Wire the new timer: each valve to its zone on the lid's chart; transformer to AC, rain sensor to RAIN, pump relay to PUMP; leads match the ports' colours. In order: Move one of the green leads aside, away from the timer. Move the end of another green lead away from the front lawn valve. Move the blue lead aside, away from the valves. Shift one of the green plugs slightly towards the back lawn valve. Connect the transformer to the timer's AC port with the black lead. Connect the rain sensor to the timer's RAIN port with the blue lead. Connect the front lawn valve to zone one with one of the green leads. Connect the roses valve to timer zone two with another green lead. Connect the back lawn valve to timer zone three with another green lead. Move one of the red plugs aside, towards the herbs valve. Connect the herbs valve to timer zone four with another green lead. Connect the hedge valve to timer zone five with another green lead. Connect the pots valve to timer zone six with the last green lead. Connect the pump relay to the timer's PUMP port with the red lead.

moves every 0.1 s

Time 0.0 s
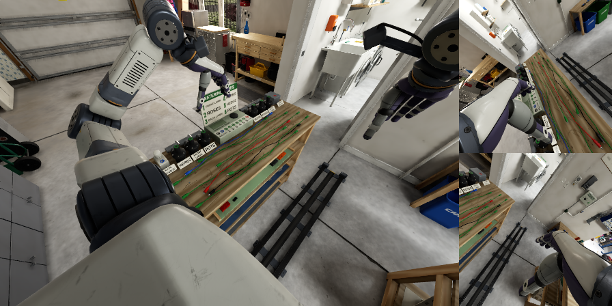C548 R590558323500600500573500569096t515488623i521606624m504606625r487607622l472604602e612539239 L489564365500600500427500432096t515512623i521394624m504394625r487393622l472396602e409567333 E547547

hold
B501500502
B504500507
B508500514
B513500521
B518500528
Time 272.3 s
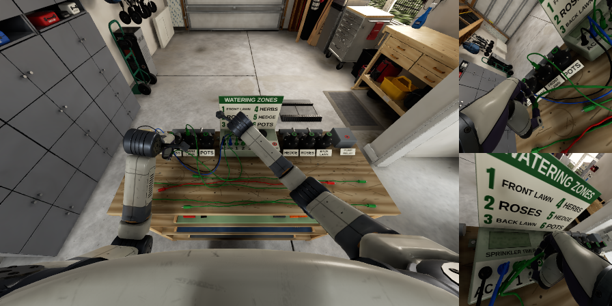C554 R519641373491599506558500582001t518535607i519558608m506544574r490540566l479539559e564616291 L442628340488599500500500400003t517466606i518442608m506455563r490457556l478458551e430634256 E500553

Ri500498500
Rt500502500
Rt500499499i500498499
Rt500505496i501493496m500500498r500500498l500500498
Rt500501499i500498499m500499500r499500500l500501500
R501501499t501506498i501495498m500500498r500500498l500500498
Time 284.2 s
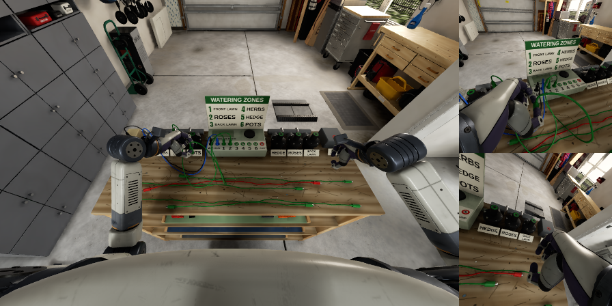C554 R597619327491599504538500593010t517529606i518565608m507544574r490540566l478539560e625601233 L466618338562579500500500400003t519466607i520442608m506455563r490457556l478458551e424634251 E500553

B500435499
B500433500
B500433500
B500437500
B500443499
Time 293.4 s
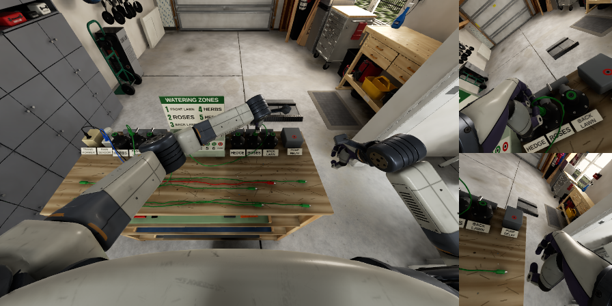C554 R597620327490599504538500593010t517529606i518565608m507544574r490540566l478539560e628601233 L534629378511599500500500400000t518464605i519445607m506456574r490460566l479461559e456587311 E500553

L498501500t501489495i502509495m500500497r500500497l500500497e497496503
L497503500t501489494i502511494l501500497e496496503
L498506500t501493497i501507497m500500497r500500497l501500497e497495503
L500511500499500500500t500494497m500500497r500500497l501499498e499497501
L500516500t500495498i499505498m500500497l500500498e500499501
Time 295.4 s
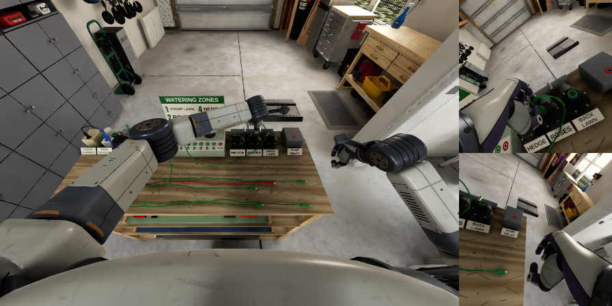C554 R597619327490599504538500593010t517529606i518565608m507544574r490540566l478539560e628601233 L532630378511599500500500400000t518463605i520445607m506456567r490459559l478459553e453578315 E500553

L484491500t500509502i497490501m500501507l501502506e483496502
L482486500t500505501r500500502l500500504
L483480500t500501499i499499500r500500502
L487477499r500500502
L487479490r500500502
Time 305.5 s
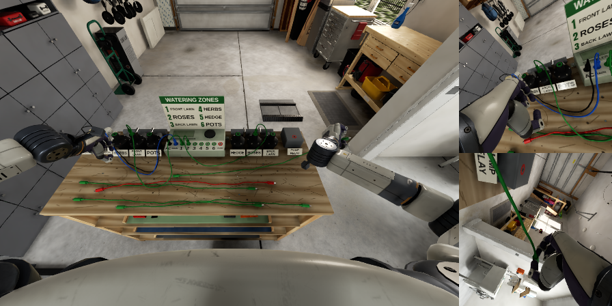C554 R621618352596528508492500600003t518534606i518559608m507545562r490543555l478542551e629589263 L389621335510599504537500407010t517471606i517435608m506457574r490460566l478461559e360553236 E500553

R539498503
R536498502
R530499501
R522500500e507488493
R513500500e504492497
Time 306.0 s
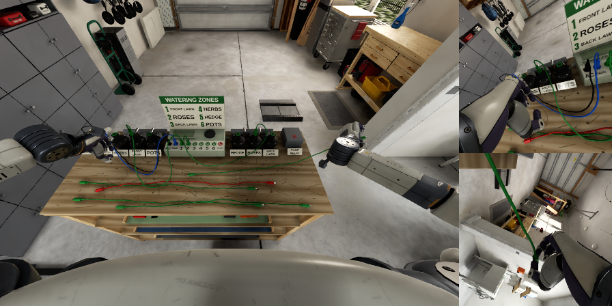C554 R636617352596528508492500600003t518534606i518559608m507545562r490543555l478542551e634581257 L389621335510599504537500407010t517471606i517435608m506457574r490460566l478461559e360553236 E500553

Re501496500
hold
hold
hold
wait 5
Le499502500
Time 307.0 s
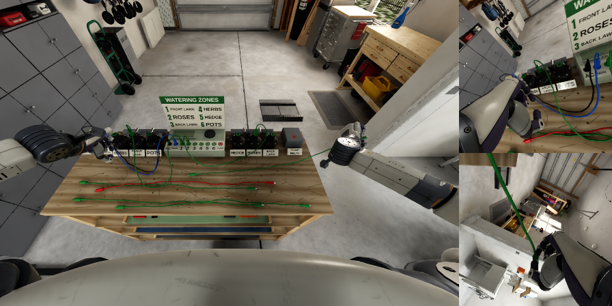C554 R637617352596528508492500600003t518534606i518559608m507545562r490543555l478542551e635580257 L389621335510599504537500407010t517471606i517435608m506457574r490460566l478461559e360553236 E500553

hold
Rt500513492i503486491
Le499500500
Le500500500
Le500500500
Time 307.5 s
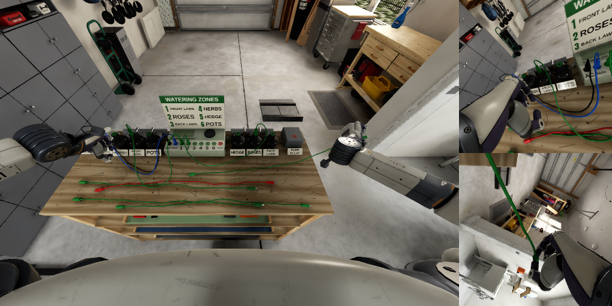C554 R637617352596528508491500600003t517534606i518559608m507545562r490543555l478542551e635580257 L389620335510599504537500407010t517471606i517435608m506457574r490460566l478461559e360553236 E500553

Le500500500
Le500500500
Le500500500
Le500500500
Le500500500
Le500500500
Le500500500
Le501500500
Le500500500
Le500500500
Le501500500
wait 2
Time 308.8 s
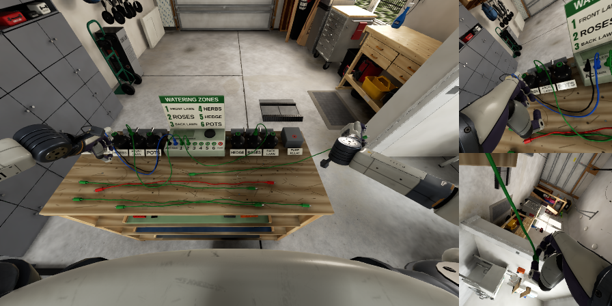C554 R637617352596528508491500600003t517534606i518559608m507545562r490543555l478542551e635580257 L389620335510599504537500407010t517471606i517435608m506457574r490460566l478461559e360553236 E500553

L513501500499501504500
L528503500498502508500
L542505501497504513500
L547506502496505517500
L550507502495505519500
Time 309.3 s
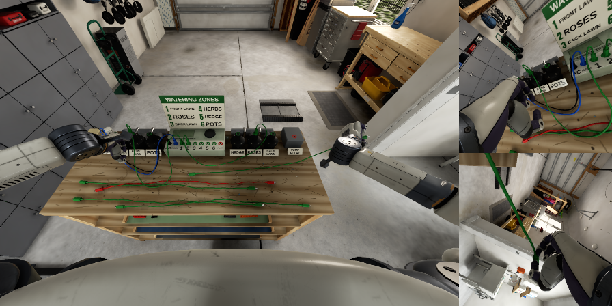C554 R637617352596528508492500600003t517534606i518559608m507545562r490543555l478542551e635580257 L400622335497600500534502406010t517471606i517435608m506457574r490460566l478461559e362559248 E500553

L550508502495505519500
L551510501495505519500e527531563
L551511501495505520500e535529565
L549512501496505520500
L549514501495505519500
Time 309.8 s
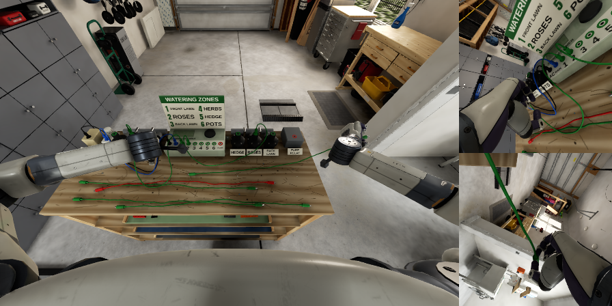C554 R637617352596528508492500600003t517534606i518559608m507545562r490543555l478542551e635580257 L427627335460591494523504403010t517471606i517435608m506457574r490460566l478461559e377575279 E500553

L548517500495505519500
L548520500495506519500e558510552
L545524500495506518500e562485556
L540525501496505517500e566471553
L533529501496504517500e565482540
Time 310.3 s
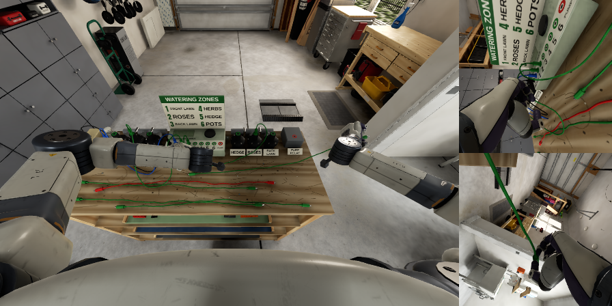C554 R637617352596528508492500600003t517534606i518559608m507545562r490543555l478542551e635580257 L449637335432573493513502401010t517471606i517435608m506457574r490460566l478461559e407576306 E500553

L526532501496504515500e557500524
L517532500497503509500e538512510
L509528499e522514502
L503517499500500500500e508510499
L500508499500500500500
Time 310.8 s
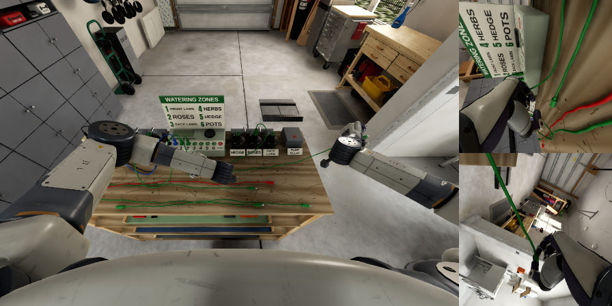C554 R637616352596528508492500600003t517534606i518559608m507545562r490543555l478542551e635580257 L457650336421562493509500400010t517471606i517435608m506457574r490460566l478461559e425579312 E500553

hold
hold
L501507500
L501514500
L500518500
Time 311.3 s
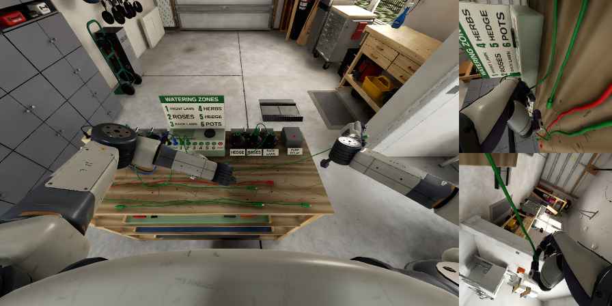C554 R637616352596528508491500600003t517534606i518559608m507545562r490543555l478542551e635580257 L457652336421561493509500400010t517471606i517435608m506457574r490460566l478461559e426581312 E500553

L500517500
L500515500
L500512500
L500509500
L500508500t500495500i500505500
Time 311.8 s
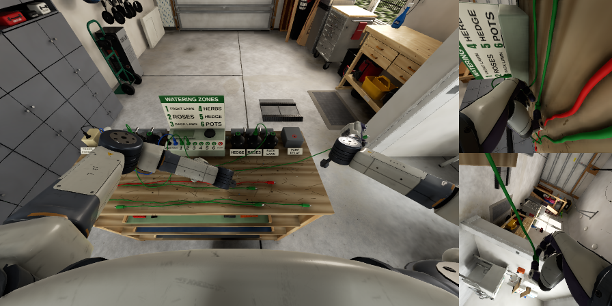C554 R637616352596528508491500600003t517534606i518559608m507545562r490543555l478542551e635580257 L457660336421562493509500400010t517471606i517435608m506457574r490460566l478461559e427585311 E500553

L500507500
L500506500i500505500
Li501505500
hold
Lt501504500i501505500
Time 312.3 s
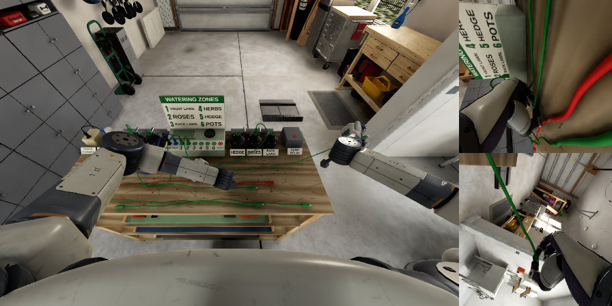C553 R637616353596528508492500600003t517534606i518559608m507545562r490543555l478542551e635580257 L457662337421562493509501400003t517466606i518439608m506457574r490460566l478461559e428586311 E500553

Lt501496498i501507497
Lt503483491i504517490m500500497r500500498l500500498
Lt504473483i506525481r500500497l501500497
Lt505472480i507527479m500500497
Lm500500497r500500497l501499497
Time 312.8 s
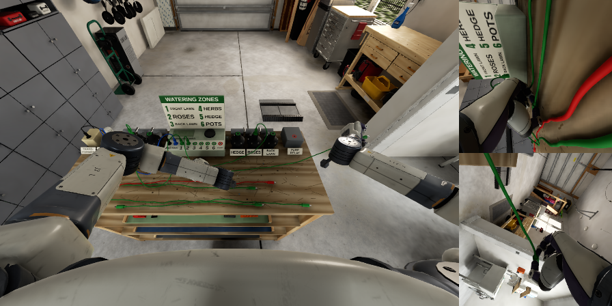C553 R637616352596528508491500600003t517534606i518559608m507545562r490543555l478542551e635580257 L457662336422562493509501400001t517465606i518440608m507457571r490460563l479461557e428586311 E500553

Lt505472479i507527478m500500497r500500497
Li507528478m500500497l500500498
R498500501 L500504498m500500497r500500497l500500498
R489500498500500502500 L500500499
R477499495500500504500 L500495499i507529477m500500497r500499497l500499498
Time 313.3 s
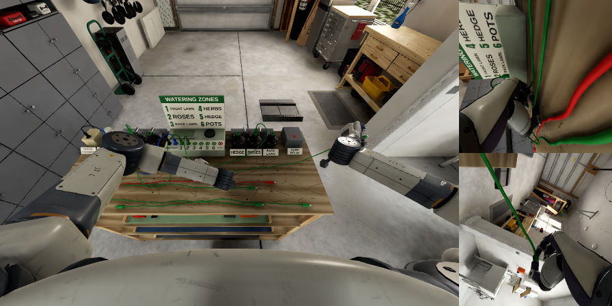C553 R636616352596528508492500600003t517534606i518559608m507545562r490543555l478542551e635580257 L457662336422562493509500400001t517464606i518439608m507457567r490460559l479460554e427586311 E500553

R465498492500501509500 L500489499500501499500e497491503
R457496490499501513500 L499484500t503475481i506527480m500500497r500499498l500499498e495486504
R451496489499500516500 L498481500500500498500t502478485i505524484m500500497r500499497l500499498
R448496490499500517500 L496479500500500498500t501482489i504520488
R447497491499501518500t501513494 L493477500500501498500t501486491i503517491m500499498l500499499
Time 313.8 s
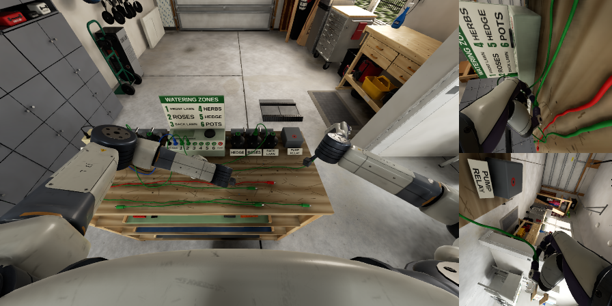C554 R616616348588547508492499600003t517534606i518559608m507545562r490543555l478542551e632585261 L457655336423564494508500400001t519464607i518440609m507456563r490458556l478459551e424580312 E500553

R448496493499501517500t501515493i503484490 L490475500500501498500t501485491m500498499r499498500
R447497493499500518500i503485490e483515520 L487475500
R447497494499500518500t502513493i503486490 L484477500500501498500
R447497495500501518500 L481479500500501498500
R447498496499501518500 L479481500500501498500
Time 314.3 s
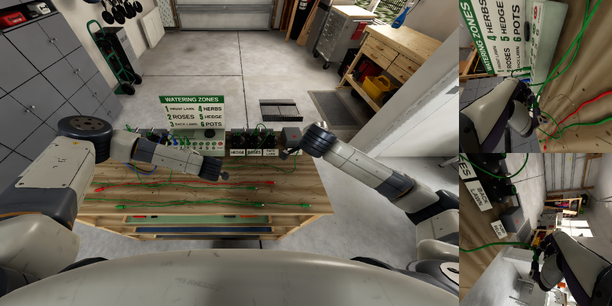C554 R588615344569572507493498600003t516534606i518559608m507545562r490543555l478542551e622594271 L451643336425566496506500400002t518465607i519441609m507455561r490457555l478458550e413572310 E500553

R447498496499500517500 L477483500500500498500e474482492
R447498497499500517500 L476484500500500497500e473481490
R447498498499501518500 L475486499500501498500
R447498498499501518500 L475488499500501498500i503516490m500500501l500500501
R447498499500500518500e467515516 L473489499500501498500
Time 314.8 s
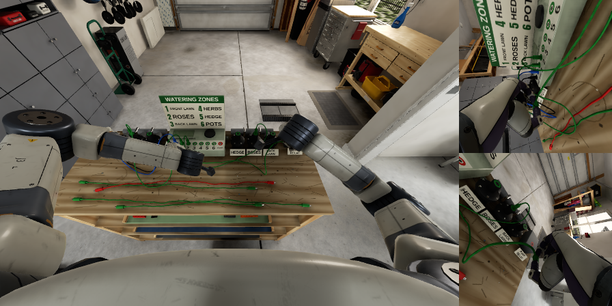C554 R560615342543590505495497600003t517534606i518559608m507545562r490543555l478542551e606604281 L439635335428569497504500400002t518465607i519441609m507455561r490457555l478458550e399563304 E500553

R447499500500500518500e467514514 L473490500500501498500
R447499501499500518500e465514512 L472492500500501498500
R447500501499500518500e463515509 L473493500500501497500
R447500502500500518500e464514507 L472493500
R446501503500501518500 L472494499500501498500
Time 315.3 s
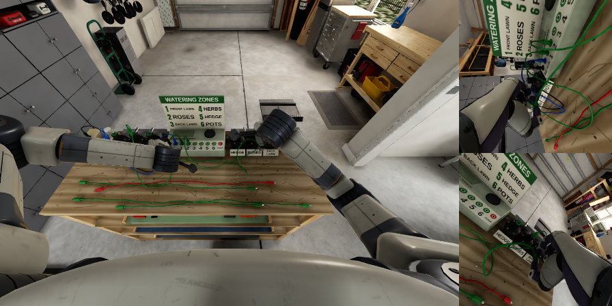C554 R528615343509599504496496600003t517534606i518559608m507545562r490543555l478542551e588612287 L424630335431573498503500400002t518465607i518441609m507455562r490457556l478458551e385557293 E500553

R447501504499501518500 L472495499500501498500
R447501505499500518500 L471495500500501497500
R447502507500500518500e470509500 L471496500501501497500
R448503508500500518500t501515492i503485489e480500505 L471496499501501498500
R448505510500500518500t502518490i504482487e489493510 L472497499500501498500
